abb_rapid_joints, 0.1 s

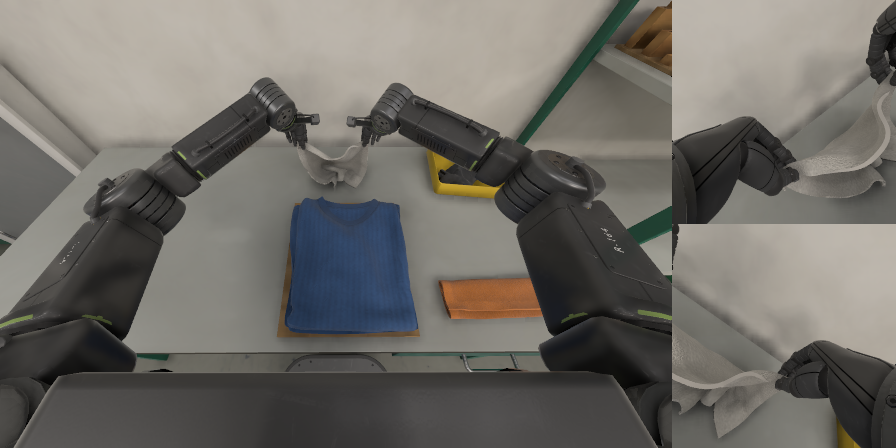R joints 80 24 -80 73 50 -62 59, 692 -86 283, 9 12 -99, 100 -4 8, 2, tips 14 45 103, 17 59 105, 4 61 105, -11 55 102, -23 57 91. L joints 73 24 -66 75 44 -68 49, 688 92 294, 9 -11 -99, -100 2 -9, 0, tips 13 -26 104, 18 -39 104, 4 -39 106, -11 -38 102, -23 -40 91. Torso joints 661. Base. Head 0 54. Camera 128 0 683, 58 0 -82, 0 -100 0
T_ROB_R: MoveAbsJ [80.4,24.4,-79.9,73.1,49.5,-62.3,58.6], vmax, fine, tool0;
T_ROB_R: g_MoveTo 2.0;
T_ROB_R: Set_thumb [14.1,45.2,102.7];
T_ROB_R: Set_index [17.5,58.7,105.1];
T_ROB_R: Set_middle [3.6,60.9,104.9];
T_ROB_R: Set_ring [-10.8,55.0,102.3];
T_ROB_R: Set_little [-23.4,57.1,91.3];
T_ROB_L: MoveAbsJ [73.1,24.0,-65.6,75.1,43.8,-68.3,48.9], vmax, fine, tool0;
T_ROB_L: g_MoveTo 0.3;
T_ROB_L: Set_thumb [13.2,-26.1,103.8];
T_ROB_L: Set_index [17.9,-38.9,104.4];
T_ROB_L: Set_middle [3.8,-39.1,105.6];
T_ROB_L: Set_ring [-10.8,-37.9,102.0];
T_ROB_L: Set_little [-23.1,-39.9,91.4];
Set_torso [661.1];
Set_base [0.0,0.0,0.0];
Set_head [-0.1,54.5];

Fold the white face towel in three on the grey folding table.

T_ROB_R: MoveAbsJ [82.3,26.0,-79.3,76.4,51.2,-65.0,57.8], vmax, fine, tool0;
T_ROB_R: g_MoveTo 0.0;
T_ROB_R: Set_thumb [17.3,71.3,86.1];
T_ROB_R: Set_index [17.0,40.4,99.6];
T_ROB_R: Set_middle [3.8,52.5,102.6];
T_ROB_R: Set_ring [-10.8,55.7,102.2];
T_ROB_R: Set_little [-23.2,57.4,91.6];
T_ROB_L: MoveAbsJ [74.3,24.7,-64.9,77.7,44.0,-71.5,50.4], vmax, fine, tool0;
T_ROB_L: g_MoveTo 0.0;
T_ROB_L: Set_thumb [17.0,-58.0,88.5];
T_ROB_L: Set_index [14.8,-21.3,94.9];
T_ROB_L: Set_middle [4.5,-29.4,100.2];
T_ROB_L: Set_ring [-10.8,-38.6,102.0];
T_ROB_L: Set_little [-23.6,-40.0,92.2];
Set_base [-0.1,-0.1,0.0];
